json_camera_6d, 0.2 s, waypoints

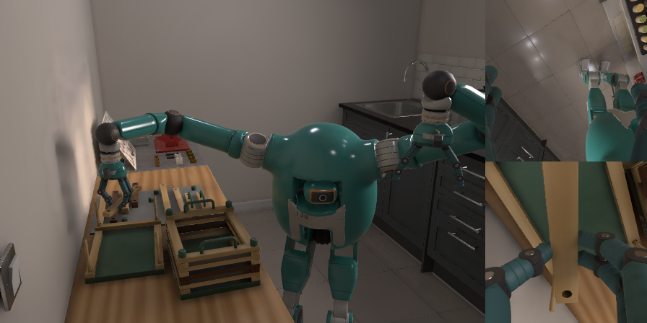R -412 137 1401, 4 95 31, 98 2 -18, 19, tips 0 -20 145, 12 17 146, -12 16 146. L 467 43 1079, 2 95 31, -95 -8 30, 126, tips 0 75 145, 12 -74 147, -12 -74 147. Base. Camera 1552, -2 -95 -31
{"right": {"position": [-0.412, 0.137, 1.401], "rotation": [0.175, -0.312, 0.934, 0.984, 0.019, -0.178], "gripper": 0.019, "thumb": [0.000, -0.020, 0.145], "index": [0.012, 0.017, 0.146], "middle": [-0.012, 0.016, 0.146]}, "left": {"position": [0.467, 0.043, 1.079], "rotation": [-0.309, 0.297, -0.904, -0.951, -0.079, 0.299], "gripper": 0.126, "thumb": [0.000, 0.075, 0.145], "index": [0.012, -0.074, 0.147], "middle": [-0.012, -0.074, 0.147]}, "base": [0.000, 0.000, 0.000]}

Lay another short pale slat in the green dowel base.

{"right": {"position": [-0.412, 0.145, 1.384], "rotation": [0.335, -0.302, 0.893, 0.941, 0.069, -0.330], "gripper": 0.006, "thumb": [0.000, 0.009, 0.130], "index": [0.012, -0.006, 0.135], "middle": [-0.012, -0.008, 0.135]}, "left": {"position": [0.467, 0.043, 1.079], "rotation": [-0.309, 0.298, -0.903, -0.951, -0.078, 0.299], "gripper": 0.126, "thumb": [0.000, 0.075, 0.145], "index": [0.012, -0.074, 0.147], "middle": [-0.012, -0.074, 0.147]}, "base": [0.000, 0.000, 0.000]}
